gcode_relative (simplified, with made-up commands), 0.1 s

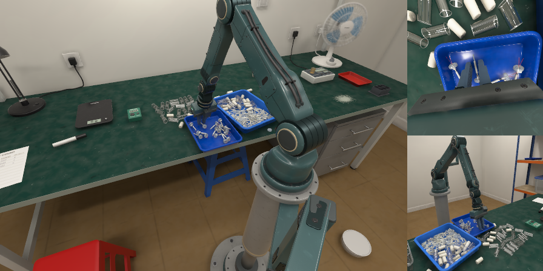R 392 -288 22, 20 -16 -97, -62 -78 0, 15. Camera 55 424 624, 31 -68 -66, -91 -42 0

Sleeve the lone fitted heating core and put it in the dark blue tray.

G91 G1 X0.0 Y0.0 Z7.3
